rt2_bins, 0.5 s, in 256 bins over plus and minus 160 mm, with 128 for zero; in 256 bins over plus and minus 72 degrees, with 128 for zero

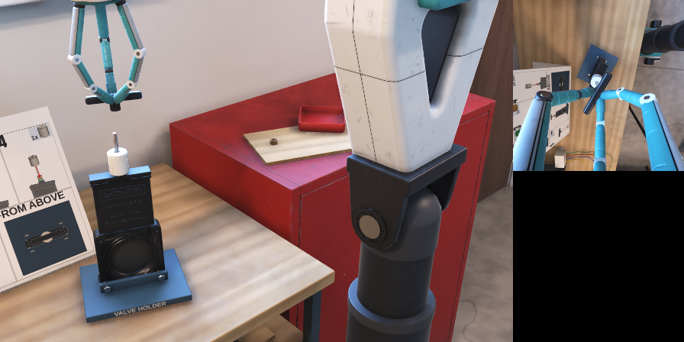R 427 164 366, -1 -1 -100, -88 47 1, 8, tips 0 -14 199, 6 7 197, -4 7 197. Camera -363 601 691, 65 -60 -46, -69 -73 -1

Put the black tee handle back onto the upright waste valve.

0 128 128 127 128 128 130 255 128 128 128 128 128 128 128 128 128
